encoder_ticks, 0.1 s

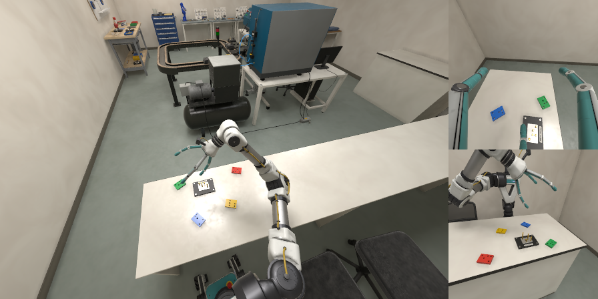R joints 82 39 -35 103 111 -90 101, 592 -35 313, 2 78 -63, 84 -35 -41, 175, tips 0 -96 200, 83 48 200, -83 48 200. Torso joints 268. Camera 144 -39 944, 59 -26 -76, -41 -91 0
2981,2486,1648,3216,3310,1020,3194,175,0,-96,200,83,48,200,-83,48,200,268

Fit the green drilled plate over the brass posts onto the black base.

2981,2485,1646,3216,3306,1020,3193,175,0,-93,200,81,46,200,-81,46,200,268
